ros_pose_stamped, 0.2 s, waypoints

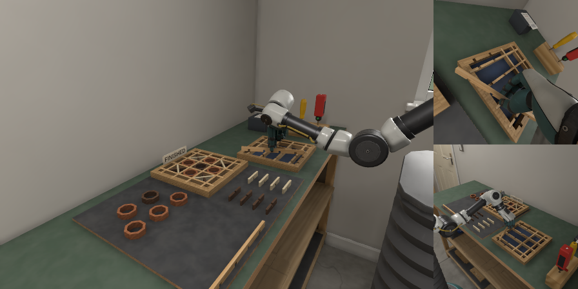R 588 -245 71, -3 11 -99, 45 -89 -11, 3, tips 14 38 125, 21 56 125, 3 56 125, -10 40 66, -21 39 59. Base. Camera 167 654 469, 58 -73 -36, -79 -61 -2
pose: {position: {x: 0.5882, y: -0.2450, z: 0.0706}, orientation: {x: -0.971, y: -0.231, z: 0.001, w: 0.054}}
gripper: {position: 0.0035}
thumb: {thumb_x: 0.0144, thumb_y: 0.0379, thumb_z: 0.1249}
index: {index_x: 0.0215, index_y: 0.0563, index_z: 0.1251}
middle: {middle_x: 0.0031, middle_y: 0.0564, middle_z: 0.1251}
ring: {ring_x: -0.0099, ring_y: 0.0400, ring_z: 0.0661}
little: {little_x: -0.0212, little_y: 0.0393, little_z: 0.0592}
base: {forward: 0.0000, left: 0.0000, turn_left: 0.000}

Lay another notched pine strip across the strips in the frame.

pose: {position: {x: 0.5880, y: -0.2453, z: 0.0708}, orientation: {x: -0.972, y: -0.231, z: 0.001, w: 0.054}}
gripper: {position: 0.0000}
thumb: {thumb_x: 0.0153, thumb_y: 0.0503, thumb_z: 0.1210}
index: {index_x: 0.0210, index_y: 0.0501, index_z: 0.1229}
middle: {middle_x: 0.0035, middle_y: 0.0521, middle_z: 0.1226}
ring: {ring_x: -0.0099, ring_y: 0.0400, ring_z: 0.0658}
little: {little_x: -0.0213, little_y: 0.0398, little_z: 0.0588}
base: {forward: 0.0025, left: -0.0011, turn_left: -0.021}
